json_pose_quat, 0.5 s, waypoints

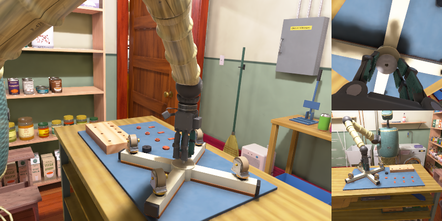R 698 -308 105, 0 0 -100, 87 50 0, 49. Base. Camera 205 -921 449, 54 81 -25, 84 -54 5
{"arm": {"position": [0.698, -0.308, 0.105], "rotation": [0.001, -0.499, -0.866, 0.000], "gripper": 0.049}, "base": [0.000, 0.000, 0.000]}

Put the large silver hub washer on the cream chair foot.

{"arm": {"position": [0.698, -0.307, 0.099], "rotation": [0.001, -0.500, -0.866, -0.001], "gripper": 0.039}}
